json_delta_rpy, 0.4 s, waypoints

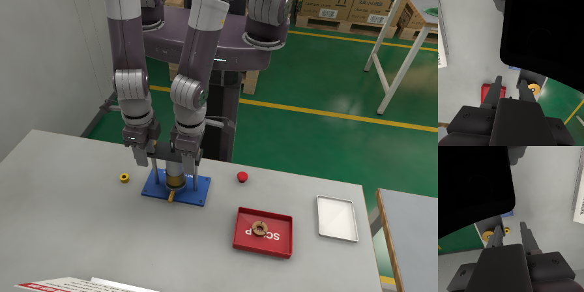R 441 -65 1011, 0 0 -100, 100 0 0, 40. L 441 59 1011, 0 0 -100, -100 0 0, 39. Base. Camera 934 196 1596, -69 -10 -71, -18 98 5

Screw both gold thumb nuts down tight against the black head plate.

{"right": {"position": {"x": -14.0, "y": -26.2, "z": -1.3}, "rotation": {"roll": -0.3, "pitch": 0.3, "yaw": 0.1}}, "left": {"position": {"x": -14.0, "y": -25.9, "z": -0.2}, "rotation": {"roll": -0.2, "pitch": 0.2, "yaw": 0.1}}, "base": {"forward": 0.1, "left": 0.0, "turn_left": 0.0}}
